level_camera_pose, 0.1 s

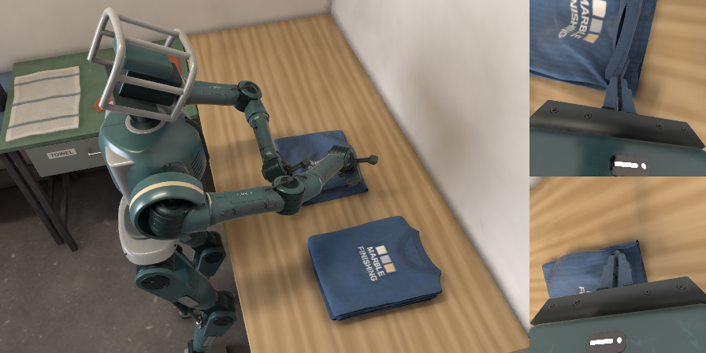R 285 1253 1059, 39 86 33, 20 27 -94, 5. L 71 1251 1006, 34 87 35, 22 29 -93, 4. Base. Camera 2114, -2 76 65, 100 3 0
R571813515539586533520527406005 L518813501534587535522529407004 B500500500

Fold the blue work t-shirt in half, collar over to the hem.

R572815513536583543520538410000 L518815499531584545521540411000
